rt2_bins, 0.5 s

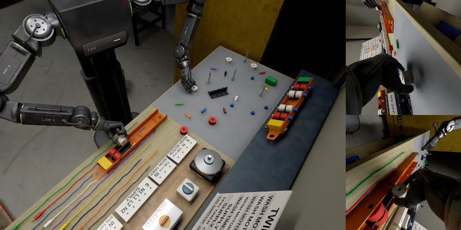R 431 -124 917, 71 9 -70, -25 96 -14, 20, tips 13 16 105, 14 58 105, 5 38 53, -9 36 47, -18 35 43. L 326 348 878, 61 36 -71, -51 86 0, 28, tips 12 -11 104, 13 -66 105, 5 -37 62, -9 -34 55, -18 -33 50. Base. Camera 962 -238 1748, -50 35 -79, 57 82 1

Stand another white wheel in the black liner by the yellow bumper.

0 127 128 116 126 136 127 240 128 128 128 128 128 128 128 128 128 128 128 128 128 128 128 129 128 127 128 128 128 200 128 124 128 128 133 128 128 128 128 128 128 128 128 128 128 128 128 128
